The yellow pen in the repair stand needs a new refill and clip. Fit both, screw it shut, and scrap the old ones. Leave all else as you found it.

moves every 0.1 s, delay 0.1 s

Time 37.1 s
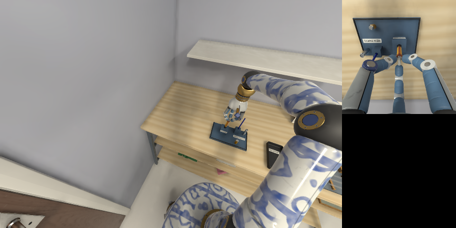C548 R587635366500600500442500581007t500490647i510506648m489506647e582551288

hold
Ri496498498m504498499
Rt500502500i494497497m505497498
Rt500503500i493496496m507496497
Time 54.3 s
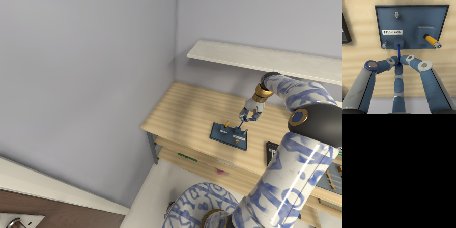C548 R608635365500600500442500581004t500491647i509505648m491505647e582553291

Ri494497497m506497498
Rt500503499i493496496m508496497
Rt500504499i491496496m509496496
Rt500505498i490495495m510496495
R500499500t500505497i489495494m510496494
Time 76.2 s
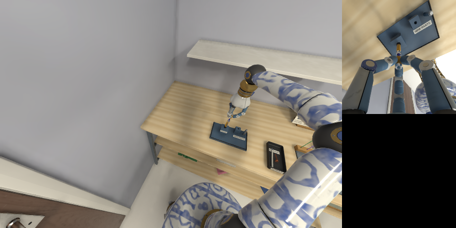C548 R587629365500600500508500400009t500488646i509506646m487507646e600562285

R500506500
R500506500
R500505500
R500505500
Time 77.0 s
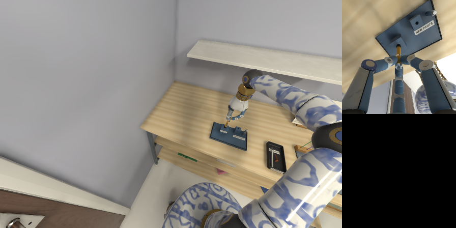C548 R587633366500600500508500400009t500488646i510505646m488507646e601563286

hold
hold
hold
hold
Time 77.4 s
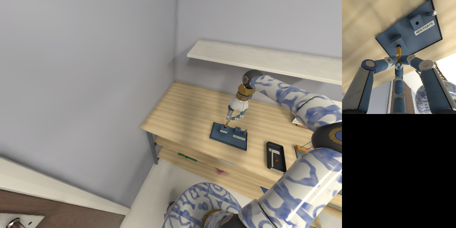C548 R588633366500600500508500400009t500488646i510505646m488507646e601563286

Rt500508496i490495494m510494494
hold
R500500499500504500500
R500500499500509500500
R500500500500518500500
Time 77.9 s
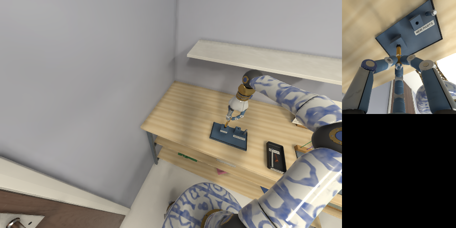C548 R587633365500600500504500400009t500488646i510505646m488507646e600562285

R499500500500527500500
R499500500500539500500
R499500500500550500500
R500500500499557500500
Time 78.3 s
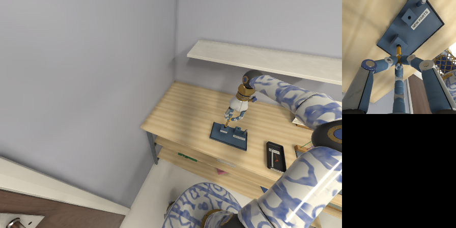C548 R587633365500600500459500409009t500488646i510506646m488507646e596559285

R500500500499559500500
R500500500500560499500e487491501
R499500500500560499500
R499501500500559500500
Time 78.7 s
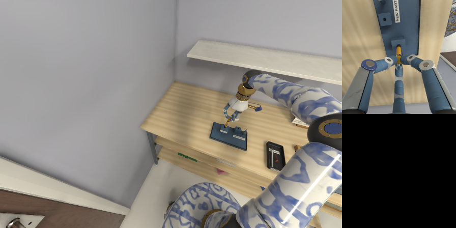C548 R587633365500600500404500470009t500488646i510506646m488507646e590555286

R499500501500559500500
R500500500499560500500
R500501500499561500500
R500501500500561500500
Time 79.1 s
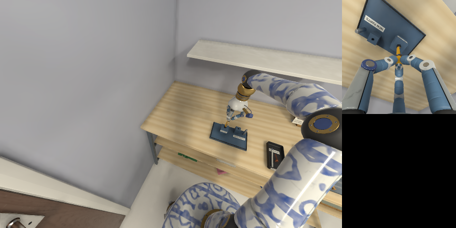C548 R587633365500600500415500553009t500488646i510506646m488507646e584551287

R500501500500560499500
R500500500500560499500e489496502
R500501500500560500500
R500501500500560500500
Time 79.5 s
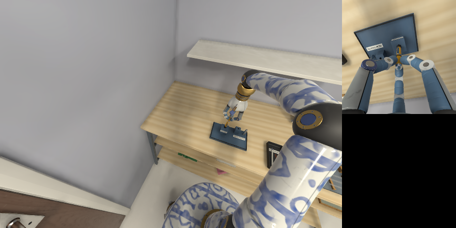C548 R587633366500600500485500599009t500488646i510506646m488507646e579549288

R500501500500560500500i490495495m510493495
R500501500500560499500
R500501500499560500500
R499501500500560500500
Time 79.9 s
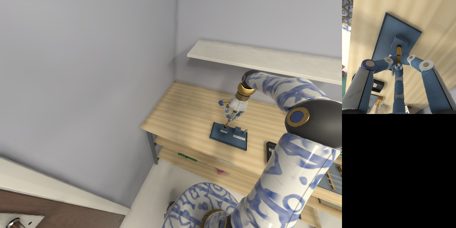C548 R587633366500600500565500576009t500488646i510506646m487507646e573548289

R499501500500560499500
R499501499500559499500
R500501500500560500500e492499503
R500501500500560500500
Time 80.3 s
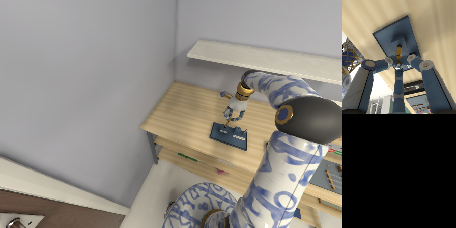C548 R586633366500600500600500500009t500488646i510506646m487507646e569547290

R499501500500561500500
R499501500500560499500
R499501500499559499500
R499501500499559500500
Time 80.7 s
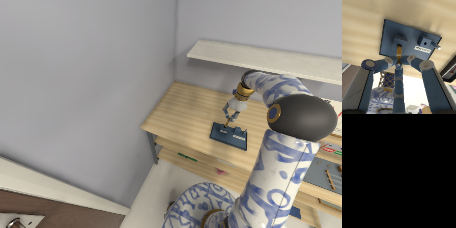C548 R586633366500600500564500423009t500488646i510506646m487507646e564547292

R499501500500559500500
R499501499500552499500e493500501
R499501500500537499500
R499502499499528500500e483502507
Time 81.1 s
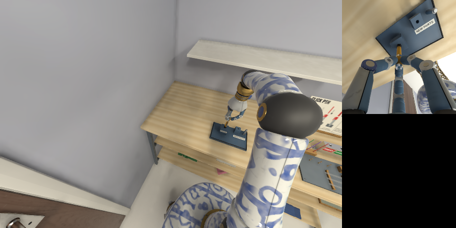C548 R586633366500600500492500400009t500488646i510506646m488507646e561547292

R499503499499526500500e462507515
R499502500500525499500e451513520
R499500501500516499500e464512514
hold
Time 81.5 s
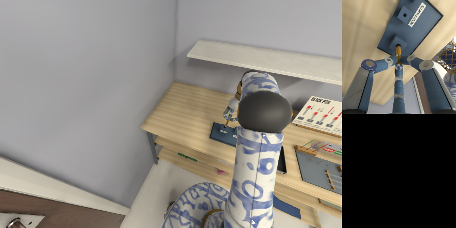C548 R586633366500600500455500410009t500488646i510506646m488507646e546551298

hold
hold
hold
R499501500500498500500t500504498i494497497m506496497
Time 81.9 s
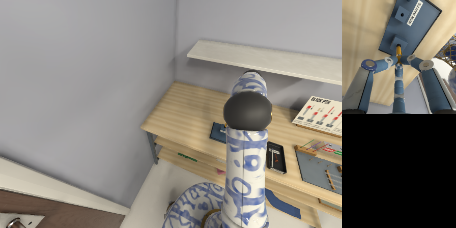C548 R586633366500600500455500411009t500488646i510506646m487507646e545551299

R499501500500495500500t500501500i499500500m501500500
R500501500500489500500t500499500i501500500m499500500
R500501500500481501500t500499500i501501500m499501500
R499501500500464501500t500498500i502501500m498501500
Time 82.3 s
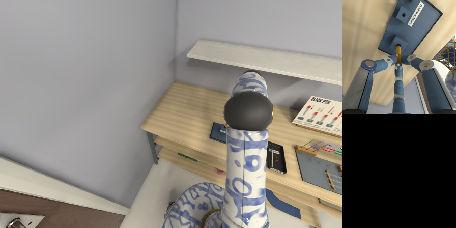C548 R586634366500600500469500405012t500486646i511507647m486507646e546551298

R500500500500448501500t500498500i502501500m498502500
R500499499500440500500t500497500i503502500m497502500
R501500500500440500500t500497499m499500499
R500500500500438501500i503502500m500500499
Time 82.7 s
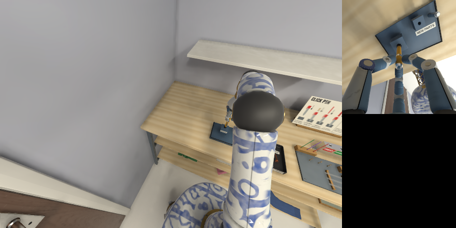C548 R586634366500600500537500407018t500484646i514508647m484509646e551549296

R500500500500439501500t500499500m500500501
R501499499500439501500t500499501
R501499499500438501500t500499501i501500500
R501500500500438501500
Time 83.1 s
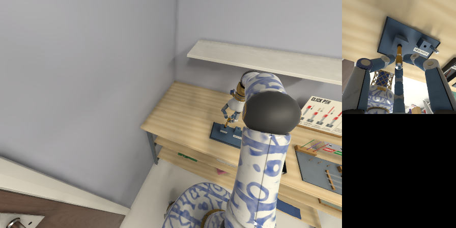C548 R586634366500600500595500470021t500482646i516510647m484509647e556548294

R500500500500439501500
R500500500500439501500
R500500500500438501500
R500500500500439500500
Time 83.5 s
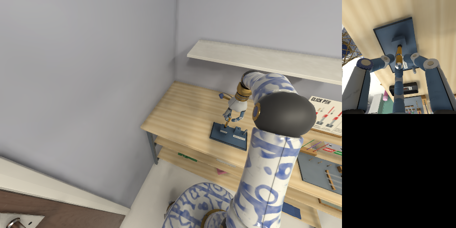C548 R586634366500600500583500555021t500481647i516509647m484509647e561547293

R500499500500439500500
R500499499500439501500
R501500500500439501500
R500500500500439501500
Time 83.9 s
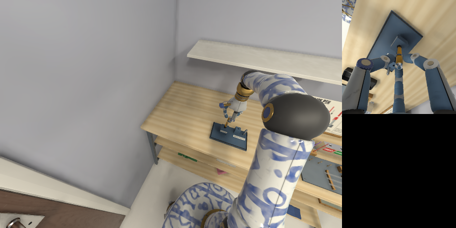C548 R586634365500600500510500599021t500481647i516509647m484509647e565547291

R500500500500439500500
R500500499500438500500
R500500499500439501500
R500500500500439501500
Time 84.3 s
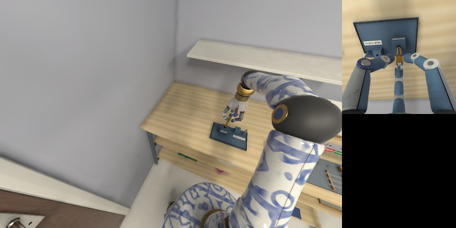C548 R586634365500600500429500571021t500481647i516509647m484509647e570547290

R500500500500439500500e507502498
R500500500500438500500
R500499500500439500500
R501499500500439501500
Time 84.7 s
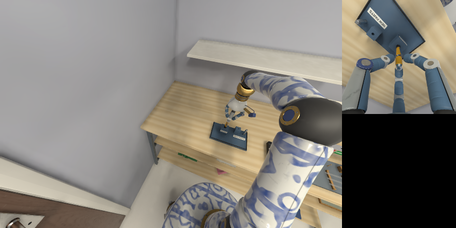C548 R586633365500600500400500491021t500481647i516509647m484509647e574548289

R500500500500438501500
R500500500500439501500
R500500499500440500500
R500500499501451500500
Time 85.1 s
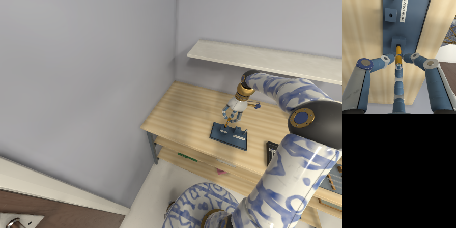C548 R587633365500600499444500417021t500481647i516509647m484509647e579549288

R499500500500462500500e514504497
R499501500500468501500e535516496
R500501500500471501500e555532494
R502498500501481501500e545529495
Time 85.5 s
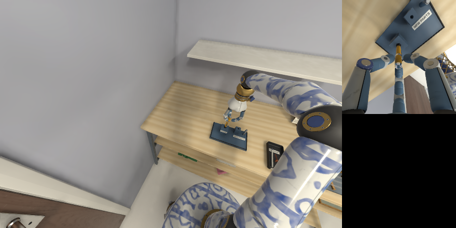C548 R586634365500600499497499400021t500481647i516509647m484509647e593556286

hold
hold
hold
R500500500500502500500t500502500i498499500m503499500
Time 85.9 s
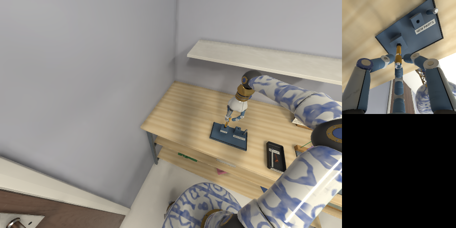C548 R587634365500600500508500400021t500481647i516509647m484509647e597560285

R500499500500505500500t500505500i495497500m505497500
R500499500500511500500t500505500m505497500
R500500500500519500500t500505500i495497500m505497500
R499500500500536500500t500505500i495497500m506497500
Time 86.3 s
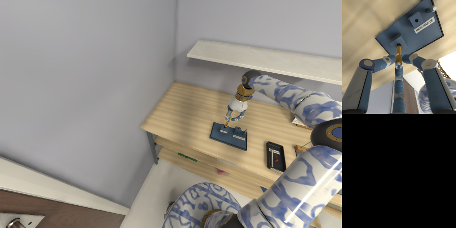C548 R587634365500600500492500400012t500486647i512507647m488507647e596559285

R499500500500551499500t500502499i496498498m504498498
R500500500500559499500t500505497i492496495m508495495
R500501500500561500500t500508495i487494492m511493492e488492502
R500500500500562500500
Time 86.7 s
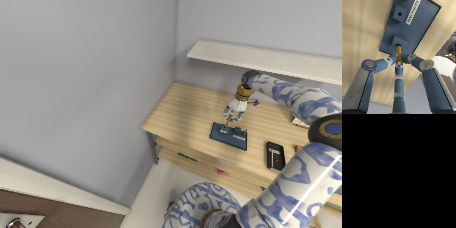C548 R587634365501600500431500428010t500487647i512506647m490506647e591554286

R500500500500562500500i488494493m510495494
R500500500499561500500
R500500500499562500500
R500500500500561500500
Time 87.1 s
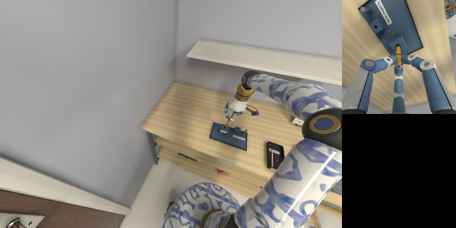C548 R586634365500600500400500508009t500487646i512506647m490505646e584552287

R499500500500562499500
R500500500500562499500
R500500500500561500500
R500500499500561500500e491498502
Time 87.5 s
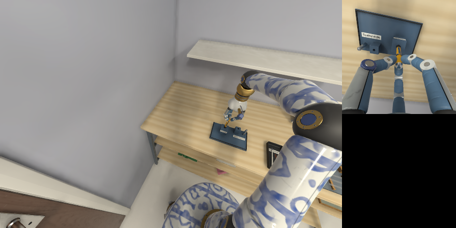C548 R586634366500600500444500583009t500487646i511506646m490505646e578549288

R499500500500561500500
R499500500500561500500
R499500500500562500500
R500500500500562500500
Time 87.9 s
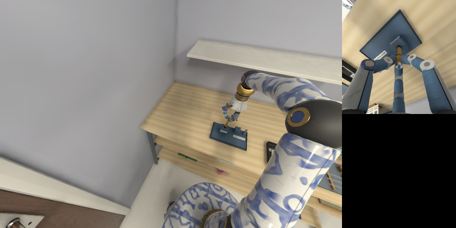C548 R586634366500600500528500596009t500487646i511506646m489505646e574548289

R500500500500562500500
R500500500499561500500
R500500500499561499500
R499500500500561499500
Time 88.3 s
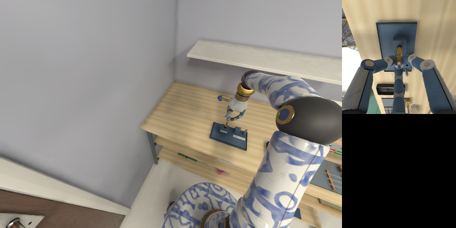C548 R586634366499600500592501539009t500487646i511506646m490505646e568547290

R499500500500561499500
R500500500500561500500
R500500500500561499500m511496494
R500500500500562499500e492499502
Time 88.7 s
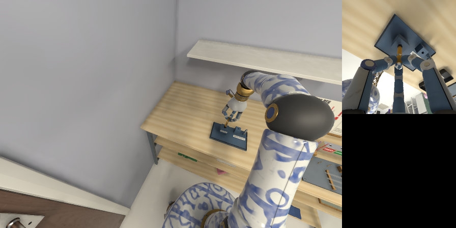C548 R586634366500600500589500454009t500487646i511506646m490505646e563547292

R500500500500562499500
R500500500500562500500
R499500500500559499500
R500500500500547499500
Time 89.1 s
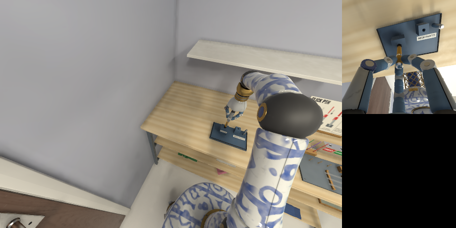C548 R586634366500600500509500400009t500487646i512506646m490506646e560547293

R500500500500534500500
R500501499500528500500e484504506
R500502499499527500500e465510515
R500500500500522499500e458513518
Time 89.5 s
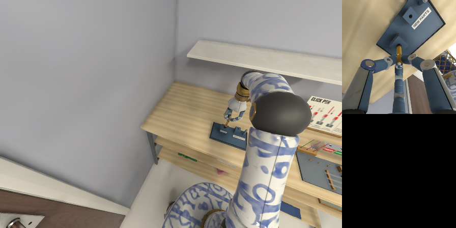C548 R586634366500600500469500405009t500487646i512506646m490506646e552549296

R500499501500512499500
hold
hold
hold
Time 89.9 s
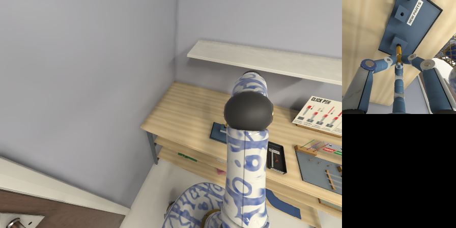C548 R586634366500600500455500411009t500487646i512506646m490506646e546551299

R500500500500498500500t500505498i493496496m506498497
R500500500500495500500t500501500i499499500m501500500
R500500500500489500500t500499500i501500500m499500500
R500500500500481500500t500498500i501501500m499501500
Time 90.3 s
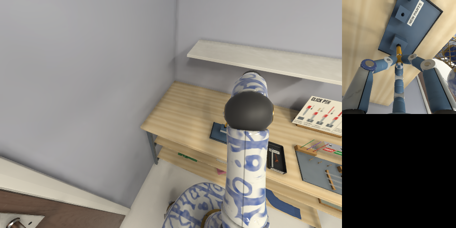C548 R586634366500600500459500409011t500487646i513507647m489506647e546551299

R500500500500464500500t500498499i501501499m499501499
R500500500500449501500t500497500i502501500m498502500
R500500500500440501500t500497500i503501500m497502500
R501500500500438501500i503501500
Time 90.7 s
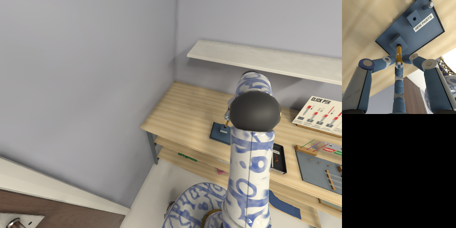C548 R586634366500600500515500401016t500484646i515508647m487507646e550550297

R500499499500439501500m497501500
R500499500500439501500t500499500i501501500m498501500
R500500500500438501500m498501500
R501500500500439501500
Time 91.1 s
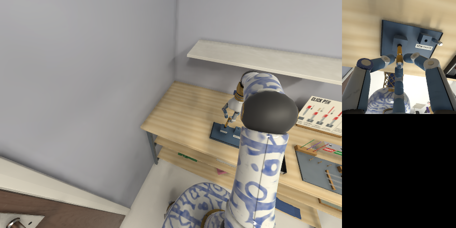C548 R586634366500600500587500450021t500482646i517509647m484509646e555548295

R500500499500439501500
R500499499500438500500
R500500500500438500500
R500500500500439501500
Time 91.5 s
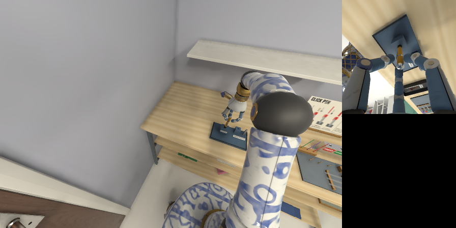C548 R586634366501600500593499536022t500482646i517509647m484509646e560547293

R500500500500439501500
R500499500500438501500e508500498
R500499500500439501500
R500500500500438501500
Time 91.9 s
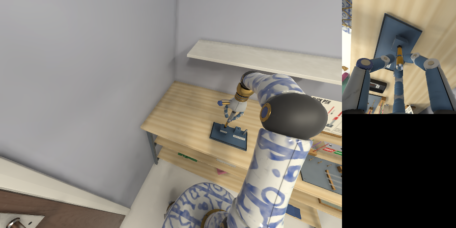C548 R586634366500600500532500595022t500482646i517509647m484509646e564547292

R501500500500439500500
R500500500500439500500
R500500500500439500500
R500500499500438501500
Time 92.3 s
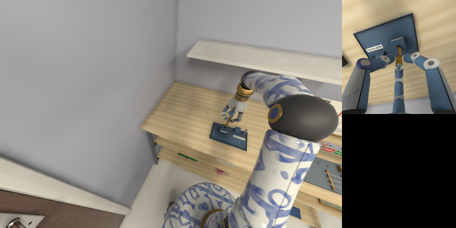C548 R586634366500600500447500585022t500482646i517509647m484509646e568547290

R500500499500438501500
R500500500500438500500
R500500500500439500500
R500499500500439500500
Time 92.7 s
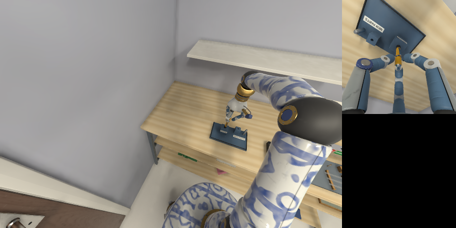C548 R586634365500600500401500512022t500482646i517509647m484509646e573548289

R501499500500439501500
R500500500500439501500
R500500500500439500500
R500500499500441500500
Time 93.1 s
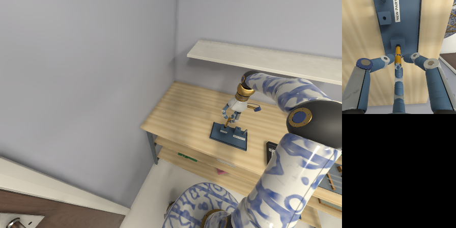C548 R586634365500600500428500431022t500482646i517509647m484509646e578549288

R500499499500450501500
R500500500500462501500e513505497
R499502500500469500500e533516495
R499501500500471500500e554531494
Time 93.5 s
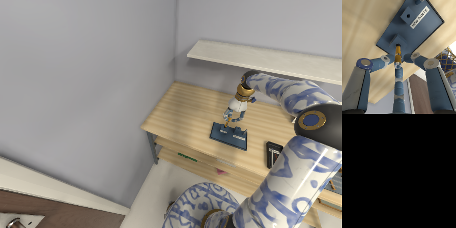C548 R587634365500600499486499401022t500482646i517509647m484509646e586553287

R502498501501481501500e545529495
R501497501
hold
hold
